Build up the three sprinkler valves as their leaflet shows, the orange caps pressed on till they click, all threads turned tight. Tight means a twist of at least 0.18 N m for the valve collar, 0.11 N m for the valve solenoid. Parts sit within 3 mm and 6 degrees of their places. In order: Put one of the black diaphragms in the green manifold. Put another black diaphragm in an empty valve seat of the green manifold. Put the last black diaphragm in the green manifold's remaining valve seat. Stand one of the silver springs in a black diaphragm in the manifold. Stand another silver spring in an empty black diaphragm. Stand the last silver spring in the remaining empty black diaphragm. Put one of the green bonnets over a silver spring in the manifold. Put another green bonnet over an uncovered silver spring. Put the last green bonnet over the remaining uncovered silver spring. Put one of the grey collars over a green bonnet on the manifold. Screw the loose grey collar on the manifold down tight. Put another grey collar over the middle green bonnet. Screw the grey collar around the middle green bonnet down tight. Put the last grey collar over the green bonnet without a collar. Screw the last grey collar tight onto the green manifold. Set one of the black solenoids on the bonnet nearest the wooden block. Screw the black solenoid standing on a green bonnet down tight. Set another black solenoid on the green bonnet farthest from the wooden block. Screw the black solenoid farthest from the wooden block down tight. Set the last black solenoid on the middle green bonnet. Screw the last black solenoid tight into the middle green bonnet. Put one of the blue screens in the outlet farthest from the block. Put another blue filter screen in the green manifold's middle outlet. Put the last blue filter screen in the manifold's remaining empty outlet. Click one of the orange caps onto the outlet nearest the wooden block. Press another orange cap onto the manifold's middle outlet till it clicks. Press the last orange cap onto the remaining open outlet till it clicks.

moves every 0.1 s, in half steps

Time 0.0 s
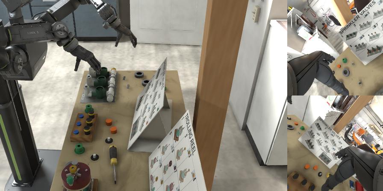C535 R438666536500600500600500495081t513490603i518589604m503590605r489590602l476588586e352616494 L474681628500600500400500506081t513510603i518411604m503410605r489410602l476412586e411632695

R497498500 L497498500
hold
Ri501500500r500491501l500498501
Rm501500500r500464495l502480506
Ri502500500m502500500r502446473l505455497
Rr502457456l506449473
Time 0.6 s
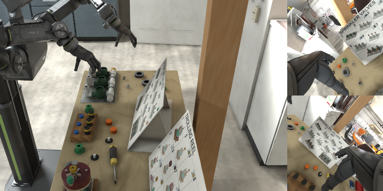C535 R437666536500600500600500495081t513490603i519589604m504590605r490553596l478565591e352616494 L474681628500600500400500506081t513510603i518411604m503410605r489410602l476412586e411632695

Rl503468461
Rl502490471
Rl500500486
Rr500500496
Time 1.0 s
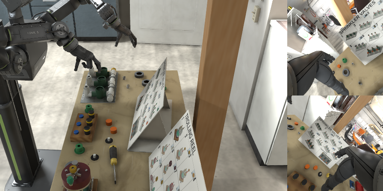C535 R437666536500600500600500495081t513489603i520589604m505590605r491533559l482532553e352616494 L474681628500600500400500506081t513510603i518411604m503410605r489410602l476412586e411632695

R497498498r500501497l500501498
R499496482502504497500r500501497l500500499
R501492451505508494500
R503490415510514490500
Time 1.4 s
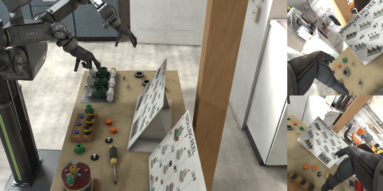C535 R438665534501600501600499493081t513489603i520589604m505590605r491534556l482533551e350618493 L474681628500600500400500506081t513510603i518411604m503410605r489410602l476412586e411632695

R502496382514518488500e454578444
R500512361518520486500
R504540356521520488500
R512572372523514492500e484662434
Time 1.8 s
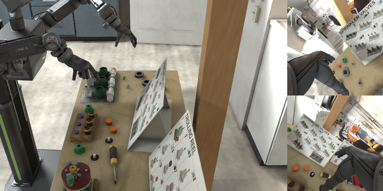C535 R439666514509599510598493482081t513489603i520589604m505590605r491534556l482532550e343634482 L474681628500600500400500506081t513510603i518411604m503410605r489410602l476412586e411632695

R530604408524502498500e521680444 L499500502
R552628459520488503500e561686458
R576638518514474505500e600678482 Le500500500
R594632574504462505500e634660504 L499500504
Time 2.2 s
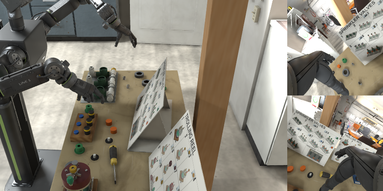C535 R445684503509597524599495484081t513489603i520589604m505590605r491534556l482532550e348662475 L474681628500600500400500506081t513510603i518411604m503410605r489410602l476412586e411632695

R605612627492450504500e663628528
R606584660480444503500e676586547
R595556671473442500500e669548560
R580534665467446498500e653518565
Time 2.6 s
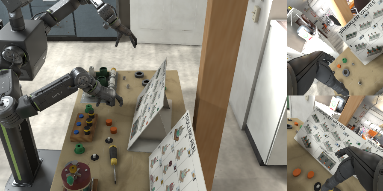C535 R462700523500598519599498512081t513489603i520589604m505590605r491534556l482532550e374679480 L474681628500600500400500506081t513510603i518411604m503410605r489410602l476412586e411632695

R561516644466452495500e627500563
R542506612469462495500e599490555
R526500576478474493500e565488540
R514498542e536488522
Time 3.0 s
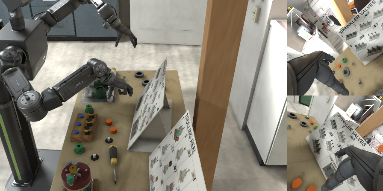C535 R470703542499600502594500535081t513489603i520589604m505590605r491534556l482532550e391679489 L474681628500600500400500506081t513510603i518411604m503410605r489410602l476412586e411632695

Re516492509
R500498507498498499500
hold
hold
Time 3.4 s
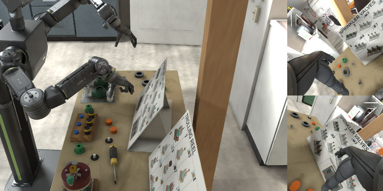C535 R471702545500600500593500537081t513489603i520589604m505590605r491534556l482532550e393677490 L474681628500600500400500506081t513510603i518411604m503410605r489410602l476412586e411632695

hold
hold
hold
R496498502
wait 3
R494504495500502500500t500504501i500493501m500496500
R489512487500504500500t500510501i500487501m500490500
R483526473500510500500t500511501i500486501m500488500
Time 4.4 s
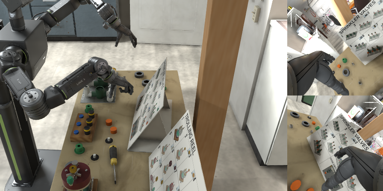C535 R471703544500600500593500536077t513494604i520581605m505585605r491534556l482532550e392678489 L474681628500600500400500506081t513510603i518411604m503410605r489410602l476412586e411632695

R477538461500516500500t500513500i500489500m500488500
R472550447500520500500t500512500i500489500m500488500
R468558442500524500500t500512500i500489500m500488500
R467562441500524500500t500512500i500490500m500488500
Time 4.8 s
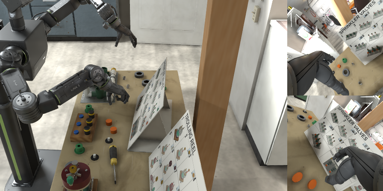C535 R467710537500600500596500527046t513509605i520567606m505570605r491534556l482532550e385679485 L474681628500600500400500506081t513510603i518411604m503410605r489410602l476412586e411632695

R468564442500524500500t500504500i500495500m500495500
R468566442500524500500t500503500i500497500m500495500
R470568443500524500500t500503500
R469570445500524500500t500502500i500498500m500498500
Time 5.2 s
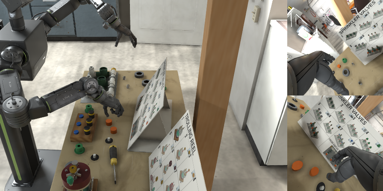C535 R462721527500600501599500514033t513515605i520561606m505562605r491534556l482532550e376680481 L474681628500600500400500506081t513510603i518411604m503410605r489410602l476412586e411632695

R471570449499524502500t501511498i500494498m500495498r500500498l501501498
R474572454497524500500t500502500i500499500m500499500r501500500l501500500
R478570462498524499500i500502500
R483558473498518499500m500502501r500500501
